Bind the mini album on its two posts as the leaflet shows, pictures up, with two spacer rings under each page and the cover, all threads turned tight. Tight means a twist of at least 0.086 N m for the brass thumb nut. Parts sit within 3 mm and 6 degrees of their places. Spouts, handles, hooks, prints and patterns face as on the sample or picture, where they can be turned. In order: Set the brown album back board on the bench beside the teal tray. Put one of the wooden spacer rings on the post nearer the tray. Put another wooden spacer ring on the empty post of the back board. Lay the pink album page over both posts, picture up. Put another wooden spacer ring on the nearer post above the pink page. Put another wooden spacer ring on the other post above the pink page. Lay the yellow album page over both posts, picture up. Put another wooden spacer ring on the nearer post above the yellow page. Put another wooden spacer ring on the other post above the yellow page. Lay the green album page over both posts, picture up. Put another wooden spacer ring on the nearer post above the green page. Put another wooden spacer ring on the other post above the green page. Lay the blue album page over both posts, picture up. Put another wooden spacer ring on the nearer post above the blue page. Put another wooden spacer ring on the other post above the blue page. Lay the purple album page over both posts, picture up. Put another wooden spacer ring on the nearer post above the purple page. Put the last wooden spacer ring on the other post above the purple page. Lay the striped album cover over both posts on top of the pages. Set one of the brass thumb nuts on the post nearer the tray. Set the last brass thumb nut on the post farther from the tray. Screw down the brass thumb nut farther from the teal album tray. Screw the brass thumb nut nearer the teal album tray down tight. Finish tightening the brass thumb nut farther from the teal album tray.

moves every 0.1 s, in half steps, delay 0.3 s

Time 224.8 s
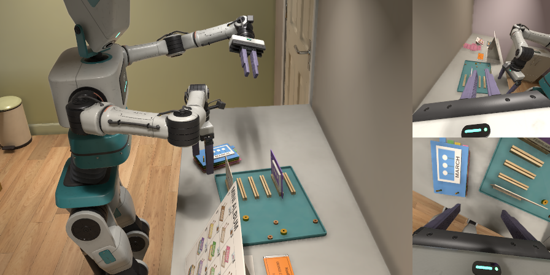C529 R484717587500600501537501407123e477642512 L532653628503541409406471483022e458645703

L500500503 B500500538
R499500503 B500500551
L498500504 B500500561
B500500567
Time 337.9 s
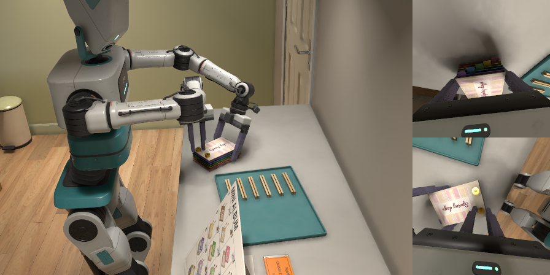C529 R479725624501600500406501466029e479644551 L503737633465590474560500420111e467655691

R500500500500396500500
R500500500500396500500
R500500500500396500500
R500500500500396500500
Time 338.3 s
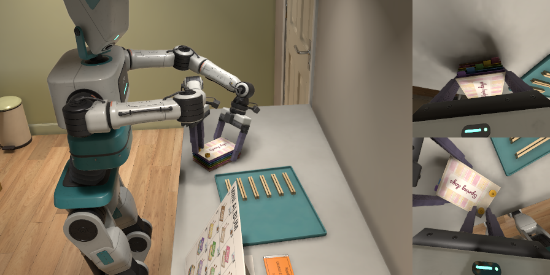C529 R479725624500600500457500410029e479644551 L503737633465590474560500420111e467655691

R500500500500398500500
R500500500500398500500
R500500500500396500500
R500500500500404500500
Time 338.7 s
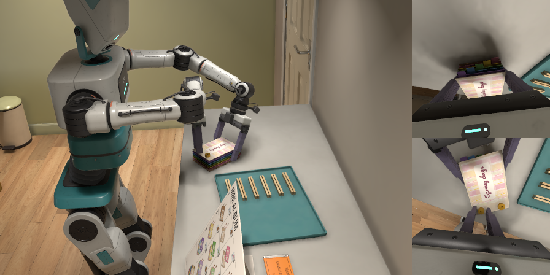C529 R479725624500600500534500406029e479645550 L503737633465590474560500420111e467655691

R500500500500440500500
hold
hold
R502500499499500498471
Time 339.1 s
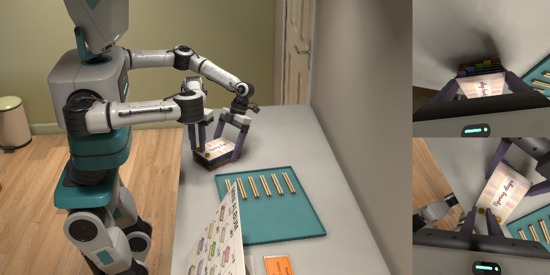C529 R479725624500600500588500452029e479645550 L503737633465590474560500420111e467655691

hold
R500500500500500500500
hold
R500500500500508500500
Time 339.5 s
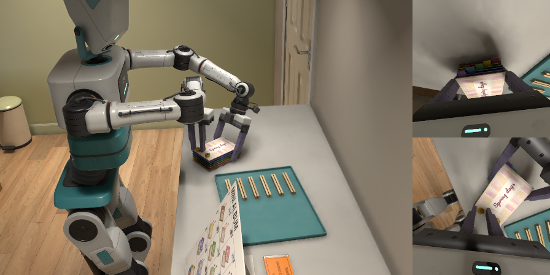C529 R479725624500600500589500455029e479645550 L503737633465590474560500420111e467655691

R500500500500544500500
R500500500500582500500
R500500500500600500500
R500500500500604500500
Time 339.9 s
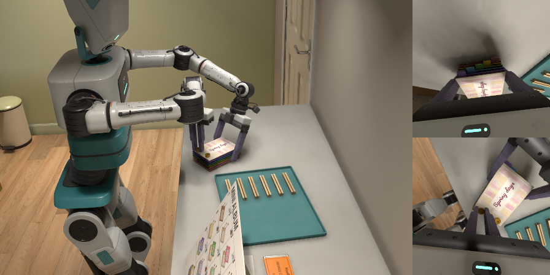C529 R479725624500600500586500449018e479645550 L503737633465590474560500420111e467655691

R500500500500604500500e500494500
R500500500500602500500
R500500500500602500500
R500500500500604500500
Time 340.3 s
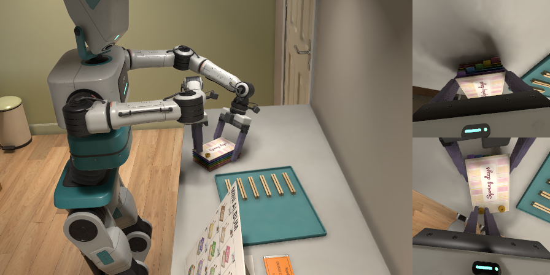C529 R479725624500600500529500404018e479645550 L503737633465590474560500420111e467655691

R500500500500604500500
R500500500502604499500
R500500500502604499500
R500500500500602500500
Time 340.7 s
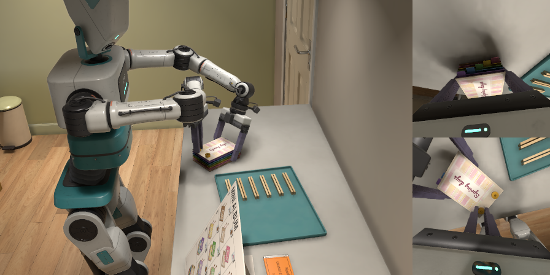C529 R479725624500600500453500412018e479644551 L503737633465590474560500420111e467655691

R500500500500602500500
R500500500500604500500
R500500500500604500500
R500500500500604500500
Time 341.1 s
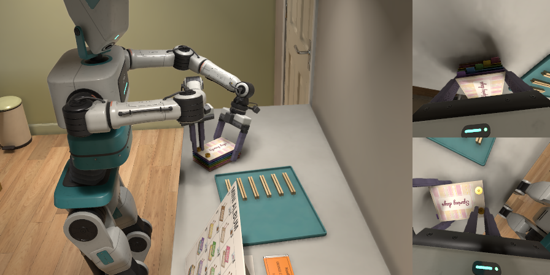C529 R479725624500600500404500471018e479644551 L503737633465590474560500420111e467655691

R500500500500604500500
R500500500500602500500e501490502
R500498500500602500500
R498498501500604500500
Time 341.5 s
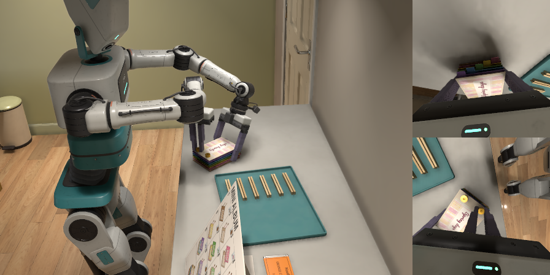C529 R479725624500600500412500548018e479645550 L503737633465590474560500420111e467655691

R500500500500604500500
R500500500500602500500
R500498500500602500500
R500498500500604500500
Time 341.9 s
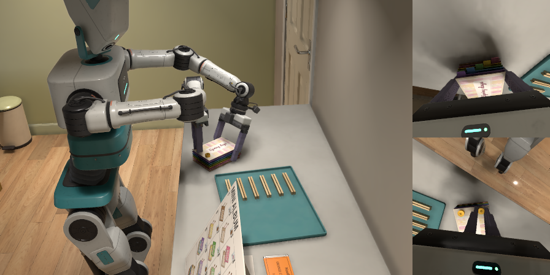C529 R479725624500600500471500596018e479643551 L503737633465590474560500420111e467655691

R500498500499604498500
R500500500499604498500
R500500500500604500500
R502498499500596500500
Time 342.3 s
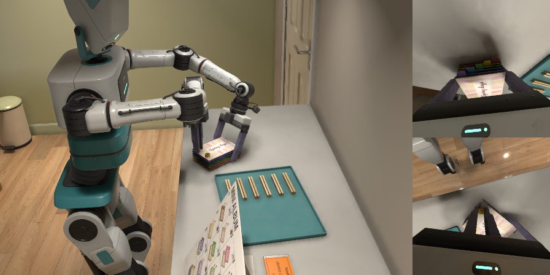C529 R479725624500600500547500588018e479643550 L503737633465590474560500420111e467655691

R500498500500560500500
hold
R500500500
hold
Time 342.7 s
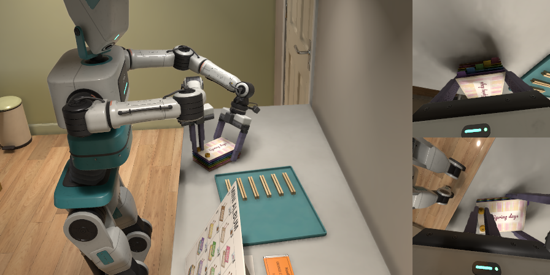C529 R479725624500600500594500535018e479643551 L503737633465590474560500420111e467655691

hold
R500498500500500500511
hold
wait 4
R500500500500494500500
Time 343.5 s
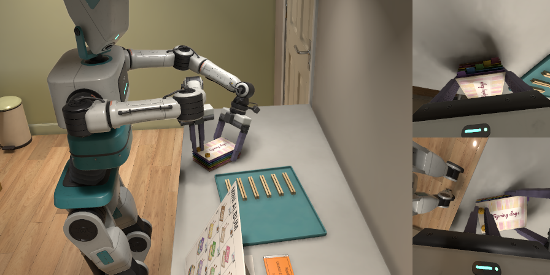C529 R479725624500600500595500532018e479643551 L503737633465590474560500420111e467655691

R500500500500456500500
R500500500500418500500
R500502500500400500500
R500502500500396500500
